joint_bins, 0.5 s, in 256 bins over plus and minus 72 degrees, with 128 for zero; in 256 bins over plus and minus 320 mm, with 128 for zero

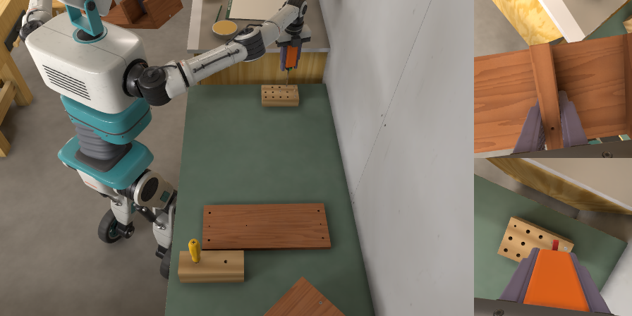R joints 101 37 -118 40 -67 83 134, 608 -428 149, 1 1 -100, 71 -70 0, 42. L joints 104 41 -72 101 -67 98 68, 420 115 338, 2 -29 -96, 0 -96 29, 18. Torso joints 367. Base. Camera -606 -900 1180, 54 32 -78, 50 -87 -1

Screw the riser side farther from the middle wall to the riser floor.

128 128 128 128 128 128 128 64 128 128 128 128 128 128 128 0 128 128 128 128
